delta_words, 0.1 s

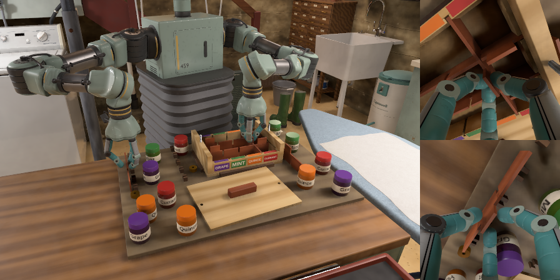R -247 485 770, -1 100 0, 95 0 31, 22, tips 0 -19 146, 16 10 146, -16 9 146. L 129 477 901, 2 100 1, 96 -2 28, 0, tips 0 8 146, 4 -5 145, -6 -5 145. Base. Camera 549, 0 47 88, 100 1 0

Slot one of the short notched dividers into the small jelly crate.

R right 0 tipaway 0 close 5t500504500i496497500m504498500 L down 1 open 21t500484491i482512486m517511487 B500500500
